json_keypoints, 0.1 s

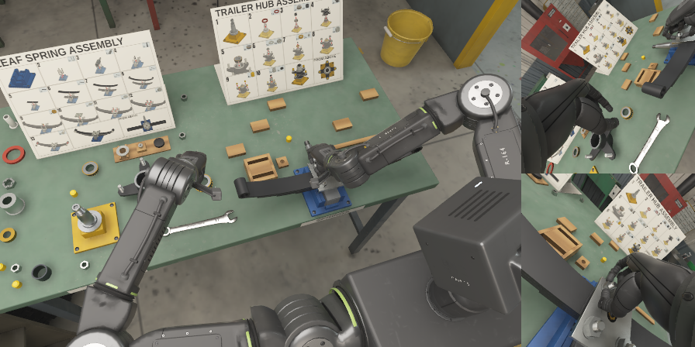R 479 -4 96, 8 1 -100, 100 4 8, 6, tips 14 26 91, 16 52 92, 5 38 53, -9 36 47, -18 35 43. L 452 309 233, 1 0 -100, -91 42 -1, 6, tips 12 -26 104, 13 -52 105, 5 -36 63, -8 -34 56, -18 -33 50. Base. Camera 39 318 988, 45 -17 -88, -30 -95 3
{"right": {"points": [468.8, -4.7, 215.5, 465.6, -4.5, 94.9, 491.5, -3.5, 97.0], "thumb": [13.5, 26.0, 90.8], "index": [15.9, 51.7, 91.9], "middle": [5.4, 37.6, 53.1], "ring": [-8.5, 35.7, 47.2], "little": [-18.3, 34.9, 42.7]}, "left": {"points": [451.7, 308.7, 352.8, 440.9, 314.0, 232.8, 464.1, 303.4, 232.9], "thumb": [12.4, -26.0, 104.2], "index": [12.9, -51.9, 105.0], "middle": [5.4, -36.4, 62.5], "ring": [-8.1, -33.7, 55.7], "little": [-17.7, -32.9, 49.8]}, "base": [0.0, 0.0, 0.000]}

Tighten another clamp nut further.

{"right": {"points": [470.7, -4.7, 211.6, 469.2, -5.6, 91.2, 489.1, -6.2, 92.6], "thumb": [21.8, 50.9, 72.1], "index": [21.0, 27.2, 73.0], "middle": [5.4, 37.7, 53.1], "ring": [-8.7, 35.9, 47.2], "little": [-18.0, 34.9, 42.6]}, "left": {"points": [452.9, 308.6, 352.3, 441.9, 314.0, 232.2, 465.1, 303.3, 232.3], "thumb": [12.0, -26.2, 104.6], "index": [12.5, -52.5, 105.1], "middle": [5.3, -36.2, 61.8], "ring": [-8.2, -33.6, 54.9], "little": [-17.3, -32.9, 49.8]}}
